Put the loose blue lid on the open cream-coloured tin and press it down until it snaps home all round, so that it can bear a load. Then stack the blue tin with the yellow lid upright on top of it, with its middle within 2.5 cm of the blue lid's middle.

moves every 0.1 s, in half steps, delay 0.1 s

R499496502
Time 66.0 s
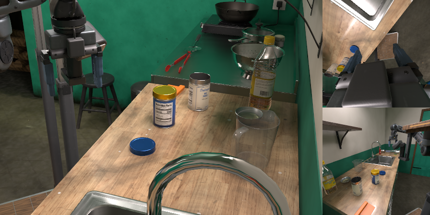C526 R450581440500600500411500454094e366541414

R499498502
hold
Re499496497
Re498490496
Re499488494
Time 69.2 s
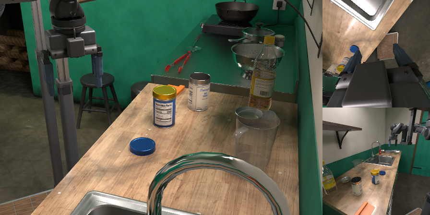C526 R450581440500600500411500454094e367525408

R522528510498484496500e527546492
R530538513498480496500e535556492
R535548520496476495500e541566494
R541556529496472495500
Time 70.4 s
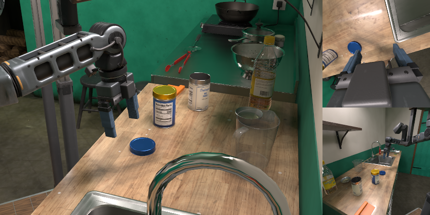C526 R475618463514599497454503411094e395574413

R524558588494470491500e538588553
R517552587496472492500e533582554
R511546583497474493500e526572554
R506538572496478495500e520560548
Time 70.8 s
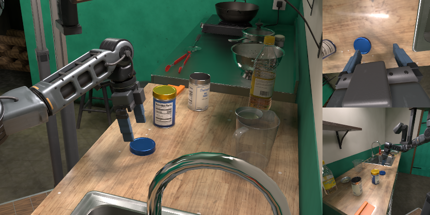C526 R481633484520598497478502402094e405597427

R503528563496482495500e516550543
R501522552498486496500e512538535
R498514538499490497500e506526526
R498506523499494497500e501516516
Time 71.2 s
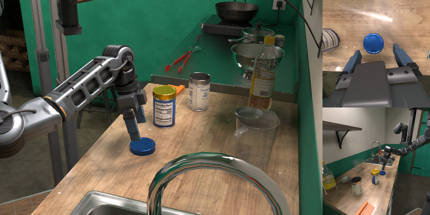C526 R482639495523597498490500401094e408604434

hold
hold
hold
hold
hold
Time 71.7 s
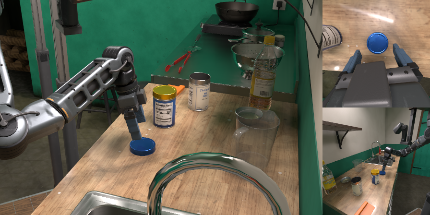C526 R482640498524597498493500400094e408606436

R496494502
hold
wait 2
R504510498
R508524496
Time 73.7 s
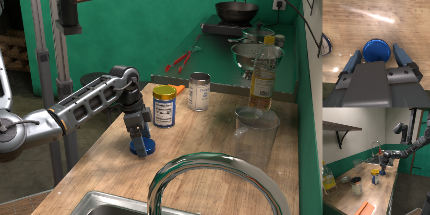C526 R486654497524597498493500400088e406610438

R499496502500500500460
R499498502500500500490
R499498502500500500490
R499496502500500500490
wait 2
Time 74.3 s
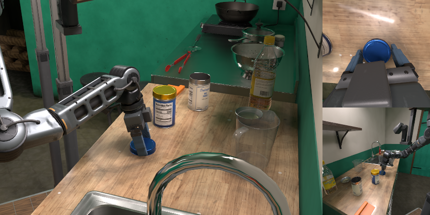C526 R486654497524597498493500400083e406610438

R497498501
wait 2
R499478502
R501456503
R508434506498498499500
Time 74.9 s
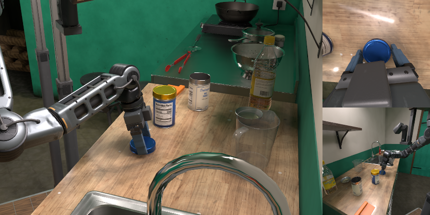C526 R486650497524597499493500400083e407608437

R519422508499496497500
R534412514501490496500e555458494
R548414519499486494500e564450496
R557418523500484493500e567448502
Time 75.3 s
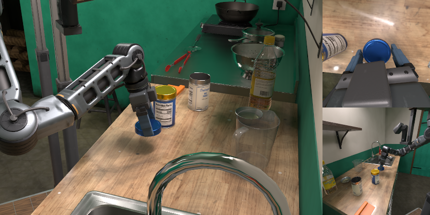C526 R491636499526597500498500400083e414603437

R557428523500484493500
R546442518500486493500
R534456514501490496500
R519474508499494497500
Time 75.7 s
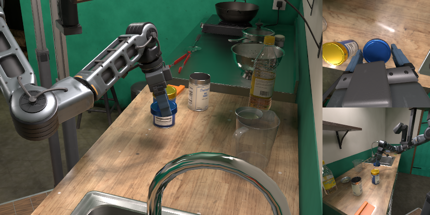C526 R503622502530595502508500400083e427594437

R505488503
hold
hold
hold
hold
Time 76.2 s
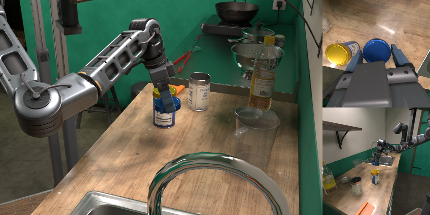C526 R504621503531595503510500400083e429592438

hold
R497498501
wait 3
Re501486491
Re505462479
R496496502e508444471
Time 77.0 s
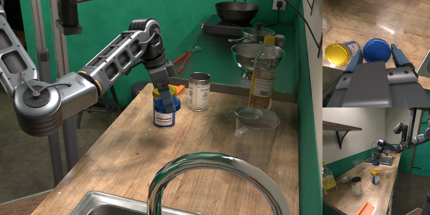C526 R504621503531595503510499400083e430588436

Re509436470
Re509432472
Re509434477
Re510436482
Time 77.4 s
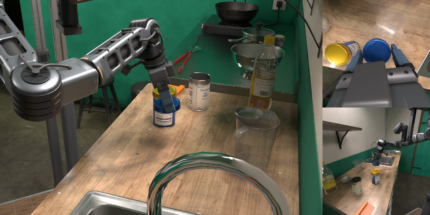C526 R504621503531595502510499400083e432574431

Re510434485
R508492513501498498500e517450497
R522488528502494497500e524478512
R540482547502490494500e537494528
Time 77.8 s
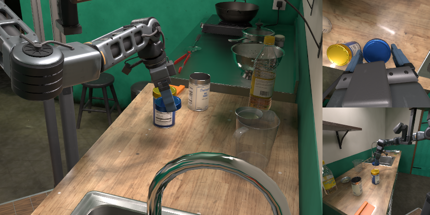C526 R506620505532595503511500401083e434565429

R554476562502488490500e548494540
R562474575502486487500e555492550
R562474582502484487500e554494555
R558474589504484488500e554496559
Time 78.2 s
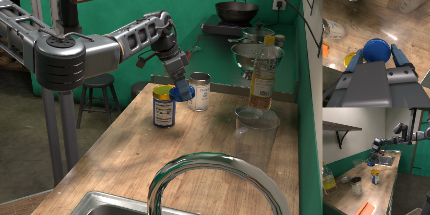C526 R519615520538592508521500402083e447563440

R553476595504484488500e552496563
R545482600504484488500e549498566
R536484603504486488500e545498568
R526488606504486491500e543502571
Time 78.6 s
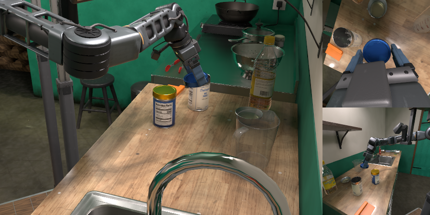C526 R530612540544588515532500405083e458562455

R521490607504486491500e539504573
R515492601503488492500e534502570
R510494587503490492500e527500560
R505496567502492494500
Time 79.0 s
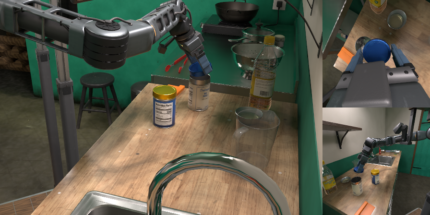C526 R534611561547586521541500409083e465562469

R503496548501494496500
R499494526501496498500
R498496510
hold
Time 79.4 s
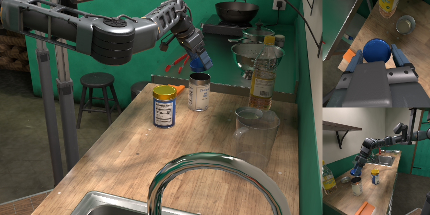C526 R535611568548585523543500410083e467562474

hold
hold
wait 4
R496498499503496492500
R495498497507494486500
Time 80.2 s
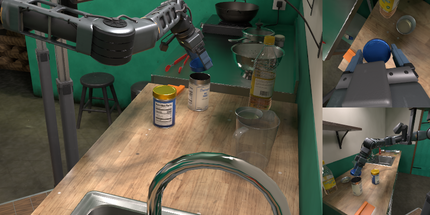C526 R535611568548585523544500410083e467562474

R495498497510494482500
R495496497509494484500
R496498499505496489500
hold
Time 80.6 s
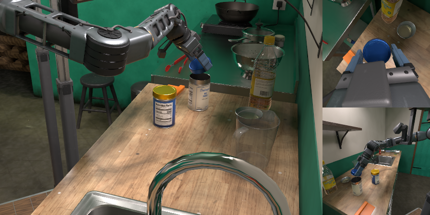C526 R534612567556577530548500412083e464567468

hold
hold
R497496501e496514499
Re489548509
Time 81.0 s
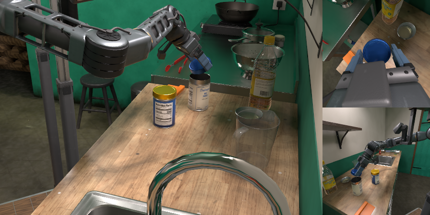C526 R534612567557576531548500412083e463568468

R497496501e480578518
Re477586526
R499494502e475584529
R499494502e475580536
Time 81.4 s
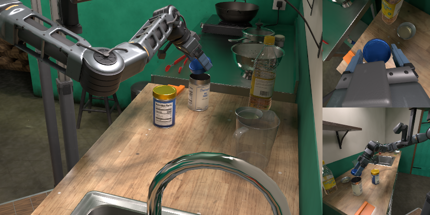C526 R534612567556577531548500412083e460581471

Re474574541
R498496499e472570544
Re471566548
Re472560551
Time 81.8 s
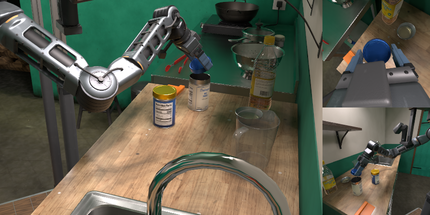C526 R534612567556577531548500412083e454597479

Re472556554
R499496502e472550554
Re474544555
R497494501e474538555
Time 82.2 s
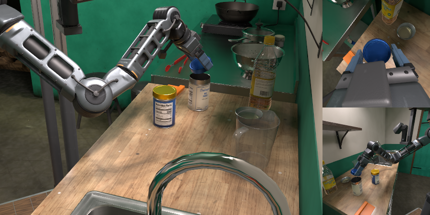C526 R534612567556577531548501412083e447611493

Re475534553
R498496499499502497500e475530553
Re477526554
Re478522553
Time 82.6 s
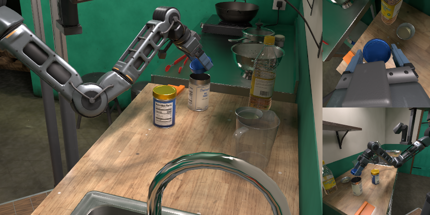C526 R534612567556577531548500412083e442617505

Re484514540
hold
hold
hold
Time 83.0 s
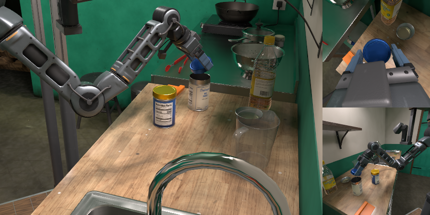C526 R534612567556577531548500412083e440619510

R496504512494500513500
R494510523486500527500
R495510525484500530500
R494508520485500526500
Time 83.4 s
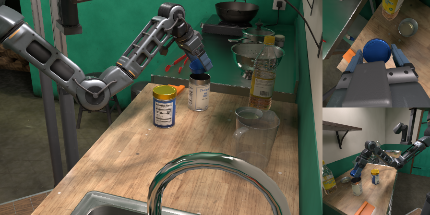C526 R534614570545586525548500412083e447613513

R494504513491500516500
hold
R497496501500500500500
hold
hold
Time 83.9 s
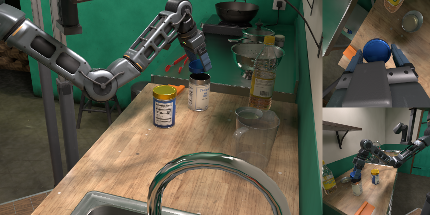C526 R534615572538590521548500412083e449609515

hold
R494514498
R492530497
R494530498
R497518501
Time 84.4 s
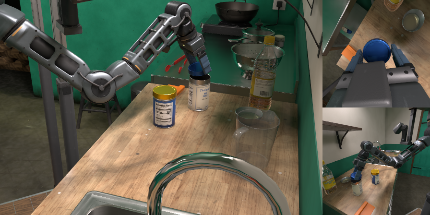C526 R533618571538590521548500412083e448611515

R500508500
R502502501
R502498504
R504496505
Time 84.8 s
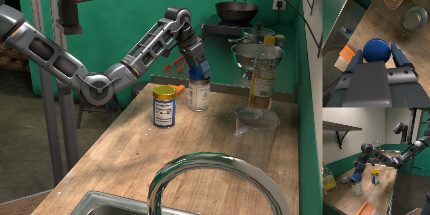C526 R534622571538590521548500412083e447612515

R502498504499500502500
R502502504498500503500
R501506503494500508500
R501510503493500514500
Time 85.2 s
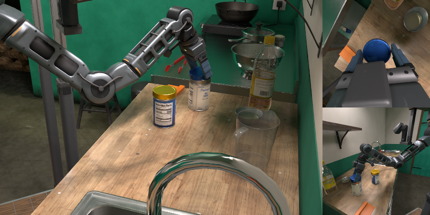C526 R535622572537591520548500412083e448611515

R499510502490500518500
R494510501490500518500
R493516500493498514500
R494518498495500511500
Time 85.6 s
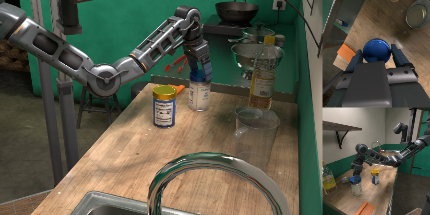C526 R535625572526596514548500412083e452606518

R496520499
R496524499
R496534499
R496532499
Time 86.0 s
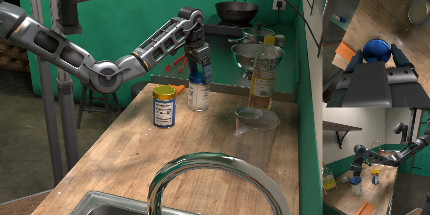C526 R535629572522597512548500412084e452605519

R496536499
R496538499
R496532499
hold
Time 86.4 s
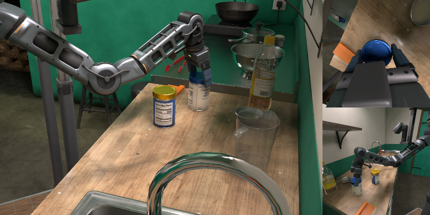C526 R535631572522597512548500412084e452606519

hold
R496518499
R496506499499500502500
R496496499
R496486499
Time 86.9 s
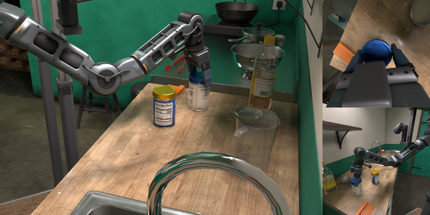C526 R535631572522597512548500412084e452606519

R497484501
hold
hold
hold
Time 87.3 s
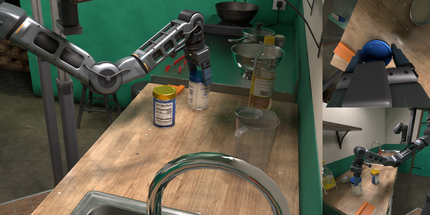C526 R535630572521597512548500412084e452605519

R497500501
R497506501500500500510
hold
hold
hold
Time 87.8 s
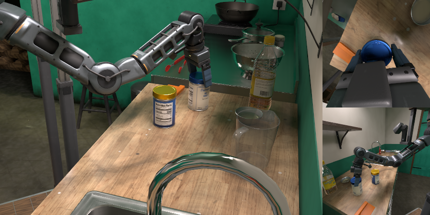C526 R535631572521597512548500412084e452606519

hold
hold
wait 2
R493478500501500498500
R490456498502500497500
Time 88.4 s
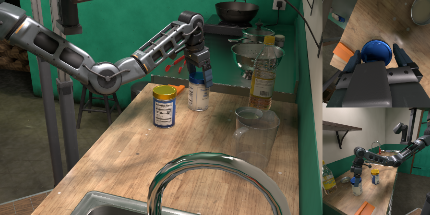C526 R535631572521597512548500412094e452606519

R482436487504500491500
R472428478507502486500
R452444457510504478500
R437468439514506473500
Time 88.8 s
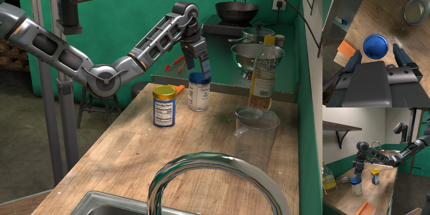C526 R530618568529594516547500412094e448611514

R430486429515506471500
R428490428513506470500
R428494428512506472500
R428498428513506475500
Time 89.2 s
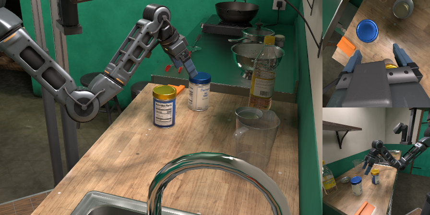C526 R518615556547585523544500410094e434624506

R434500434509506480500
R442502443507506483500
R456502458505504486500
R471502472503504492500
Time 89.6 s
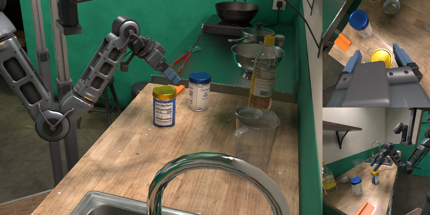C526 R505615542561575527540500408094e413636502

R485500487
R493500495
R497498501500500500500
hold
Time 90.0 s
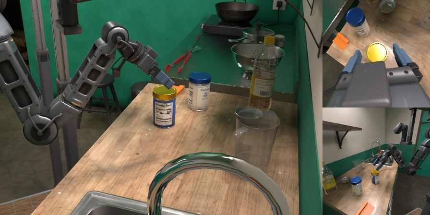C526 R501616538564572527538500408094e406639503

hold
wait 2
R499498504
hold
R498496503
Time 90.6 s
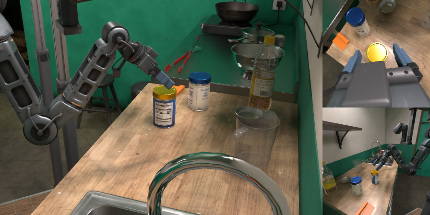C526 R501616538564572527538500408094e406639503

hold
hold
R502514504
R505532506
R507544507
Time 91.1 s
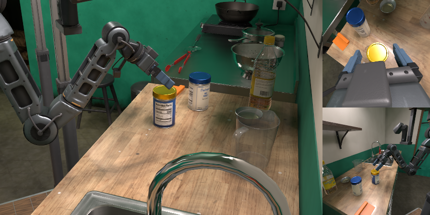C526 R501617538564572527538500408094e405639503

R505544506
R504538505
R502530504
R501516503
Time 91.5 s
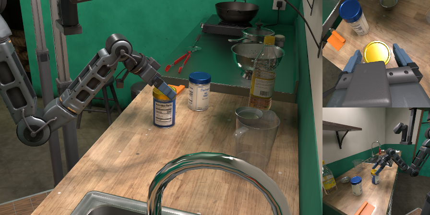C526 R503628540564572527538500408094e398641505

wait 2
R497496501500500500460
R497496501500500500460
R497496501501500498460
hold
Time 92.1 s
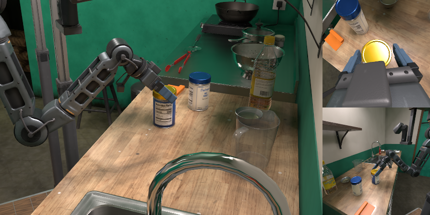C526 R503629540564572527539500408094e397641505

R499496502500500500460
R499496502498500499490
R497496501498500499490
R496496502500500500490
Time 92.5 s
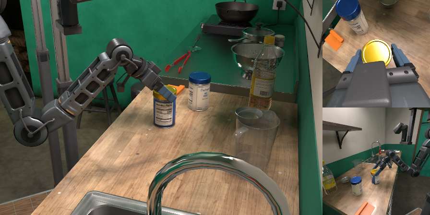C526 R504629540564572527539500408085e397641505

hold
hold
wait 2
R499476504
R501454506
